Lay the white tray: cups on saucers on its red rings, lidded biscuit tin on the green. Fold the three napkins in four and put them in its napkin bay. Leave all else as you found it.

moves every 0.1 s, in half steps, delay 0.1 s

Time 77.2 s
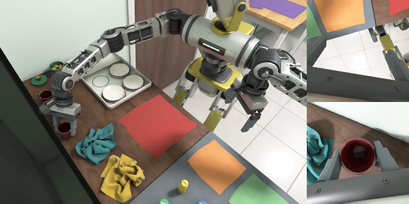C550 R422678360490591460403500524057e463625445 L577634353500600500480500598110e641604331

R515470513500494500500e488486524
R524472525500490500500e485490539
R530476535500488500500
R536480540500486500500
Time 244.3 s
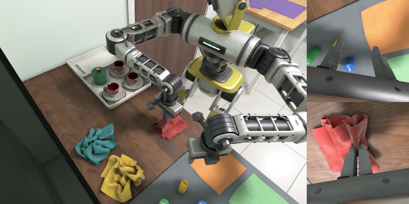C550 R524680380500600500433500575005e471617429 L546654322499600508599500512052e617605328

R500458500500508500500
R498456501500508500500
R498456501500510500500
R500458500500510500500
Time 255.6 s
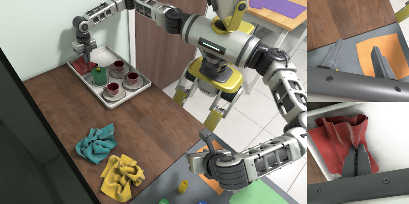C550 R420681474496600496574506567003e477614522 L543653327489579560598500518052e613615327

hold
hold
R504508499502500496500
R507516500507500492500
R506516498505500494500
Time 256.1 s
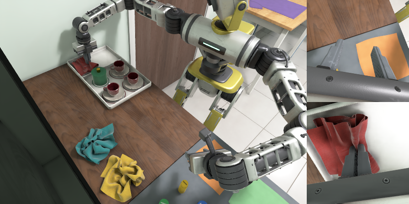C550 R421682474498600498574503567003e476614522 L543652328489579560598500518052e613615327

R502514499
R500510500
R500512500
hold
R500512500
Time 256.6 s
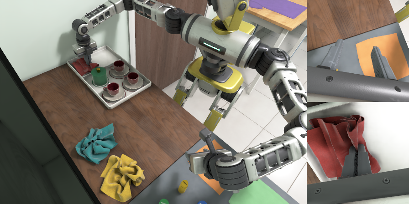C550 R421684474500600499574501567003e475614520 L544653327489579561598500518052e613615327

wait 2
R502510503502500499510
R505508504502500499512
R505506504
R505502504500500500505
R504502505
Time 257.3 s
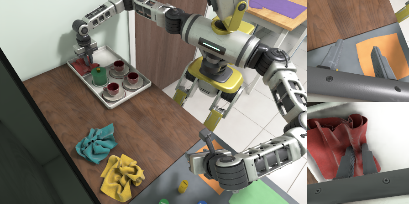C550 R422685475500600500574500567015e475614521 L543653327489579561598500518052e613615327

R504504505500500500505
R505504506
R505504506500500500505
R506504505
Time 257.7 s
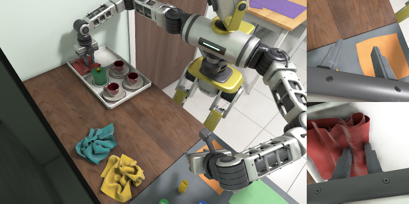C550 R423685475500600500574500567025e476614521 L543653327489579561598500518052e613615327

R505504504
R502504503
hold
hold
R504504505500500500505
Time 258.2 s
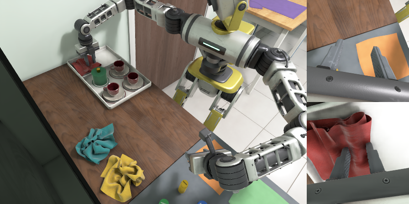C550 R424685476500600500574500567030e477614522 L543653327489579561598500518052e613615327

R505504506500500500509
R504504505
R504504505500500500503
R504504505
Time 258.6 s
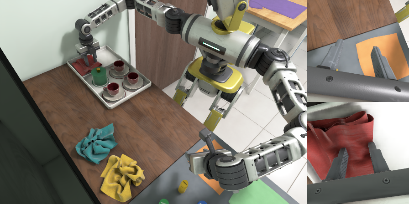C550 R424685477500600500574501567042e477613523 L543653327489579561598500518052e613615327

R504502505
R502490503
R501476502500500500511
R494476495
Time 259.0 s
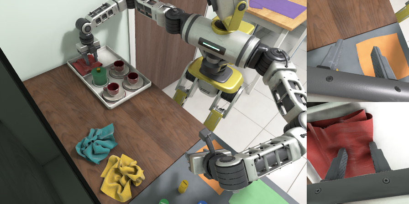C550 R425683477500600500574500567053e478613524 L543653328489579561598500518052e613615327

R490486490500500500511
R487492487
R486492488500500500510
R486490488
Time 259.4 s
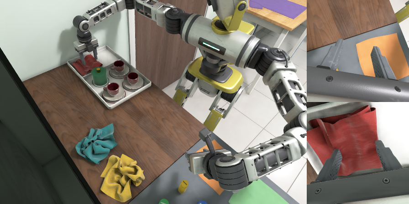C550 R423680475500600500574500567074e477613523 L543653327489579560598500518052e613615327

R487492490
R492496493
hold
hold
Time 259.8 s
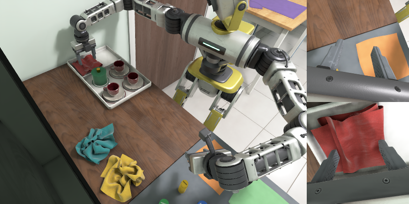C550 R421679473500600500574500567074e475614520 L543653328489579560598500518052e613615327

hold
R501508502500500500503
R502516503500500500505
R505520504
R505518504498500501500
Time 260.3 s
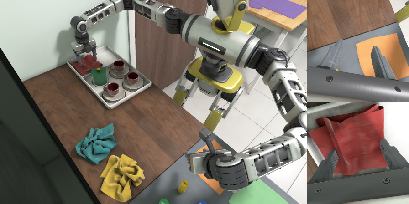C550 R421681474500600500574500567079e475614520 L543653327489579560598500518052e613615327

R502516503
R501514502
R500512500
R499508498500500500504
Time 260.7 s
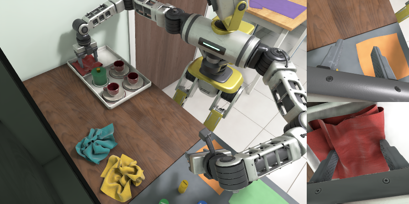C550 R421684474499600499574501567079e476614521 L543653327489579560598500518052e613615327

R499504498
R498504497500500500505
R496504498
R496504498500500500504
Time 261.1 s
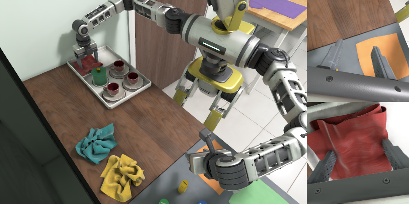C550 R421685474499600499574501567087e475614520 L543653327489579560598500518052e613615327

R496504495
R496504495500500500503
R495504496
R495504496
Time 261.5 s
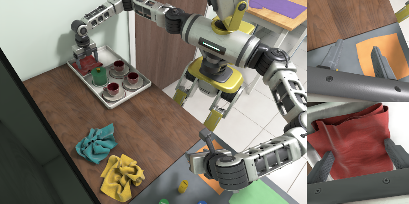C550 R420685473500600500574500567094e474614519 L543653328489579560598500518052e613615327

hold
hold
hold
R499486498
R499470498
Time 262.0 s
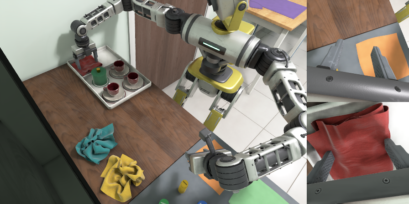C550 R420685473500600500574500567094e474614519 L544653327489579560598500518052e613615327

R500460500
R500462500
R500476500
hold
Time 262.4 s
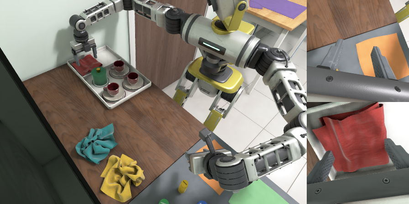C550 R420677473499600500574501567094e475614520 L543653327489579561598500518052e613615327

hold
hold
R501484494500496500496 L494500502499494498500
R500466487500490500492 L487500503496488495497
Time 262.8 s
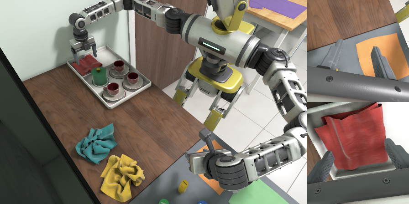C550 R420676473500600500574501567093e475614520 L543653328489579560598500518052e613615327

R501458482500488500500 L482500503495484494500
R503456475500486500496 L479500506494480492500
R507454467500484500500 L479500506493478490500
R511454459500484500496 L476500505493478490500
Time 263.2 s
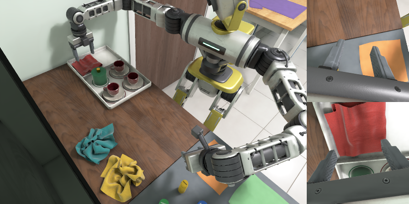C550 R421666468499600499567501574082e474614519 L539652329486582555595495531049e613614327

R515458451500484500500 L475500507493476490500
R520460444500482500496 L475500507493474490496
R524464439500480500500 L474500505493472490500
R525468433500480500495 L472500506491472489495
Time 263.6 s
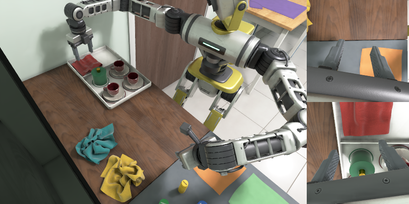C550 R425657457499600499556501583074e470614514 L534653330482586548587491549045e612612327

R526472429499478498500 L470500507490470487500e488478504
R530476427499478498496e478496454 L470500507490470487500
R531480426500478500500e478488451 L470498507491470489500
R532484423500478500496e477490447 L470500507491468489497
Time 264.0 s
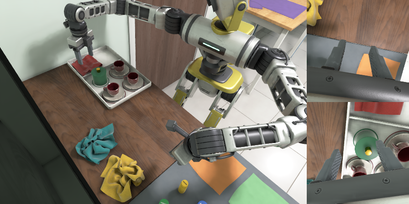C550 R431651441500600499542501591065e465614505 L527652331481591537572487568044e608608328

R533490422500478500500e478496441 L472502506490468487500
R535492420500478500496e479496440 L470500507490468487500
R536494422500478500500e482496441 L470498507490468487500
R536496422500478500495e484498437 L472498506490470487500
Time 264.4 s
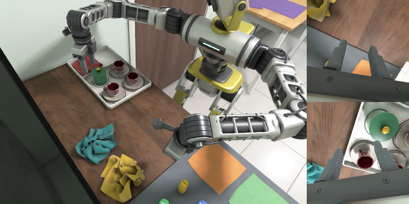C550 R439649424500600500526501597057e460612493 L521652333482595526552487584041e603604329

R534502423500478500500e488498439 L472500506490470487500
R536504425499478498497 L472500506491470489497
R535506428499478498500 L473498508491470489500
R535510430500478500495 L476498508491470489500
